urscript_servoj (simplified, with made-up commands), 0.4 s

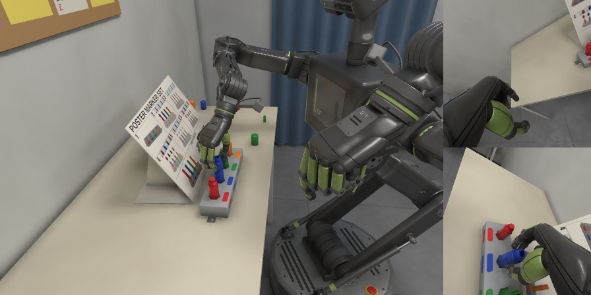R joints 106 23 -98 110 72 -62 59, 450 34 109, 0 -1 -100, 81 58 -1, 32, tips 15 23 124, 24 70 125, 6 70 125, -10 41 64, -22 39 59. L joints 130 88 -79 108 98 -102 18, 340 430 301, 0 0 -100, -100 9 0, 27, tips 15 -17 125, 15 -75 125, 6 -44 74, -10 -41 66, -21 -39 59. Torso joints 278. Base. Camera 544 728 599, -13 -84 -53, -98 20 -8
right: servoj([1.8469, 0.4085, -1.7170, 1.9233, 1.2496, -1.0735, 1.0334])
right: rq_move(171)
right: set_thumb([0.015, 0.023, 0.124])
right: set_index([0.024, 0.070, 0.125])
right: set_middle([0.006, 0.070, 0.125])
right: set_ring([-0.010, 0.041, 0.064])
right: set_little([-0.022, 0.039, 0.059])
left: servoj([2.2771, 1.5386, -1.3871, 1.8927, 1.7045, -1.7870, 0.3083])
left: rq_move(182)
left: set_thumb([0.015, -0.017, 0.125])
left: set_index([0.015, -0.075, 0.125])
left: set_middle([0.006, -0.044, 0.074])
left: set_ring([-0.010, -0.041, 0.066])
left: set_little([-0.021, -0.039, 0.059])
set_torso([0.278])
set_base([0.000, 0.000, 0.0000])

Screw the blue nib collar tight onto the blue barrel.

right: servoj([1.7115, 0.4717, -1.5930, 1.7377, 1.7084, -0.9417, -0.0130])
right: set_thumb([0.014, 0.023, 0.124])
right: set_ring([-0.010, 0.041, 0.065])
left: servoj([2.2770, 1.5388, -1.3873, 1.8920, 1.7040, -1.7872, 0.3074])
left: set_index([0.015, -0.076, 0.125])
left: set_ring([-0.010, -0.041, 0.065])
set_base([0.000, 0.000, 0.0004])
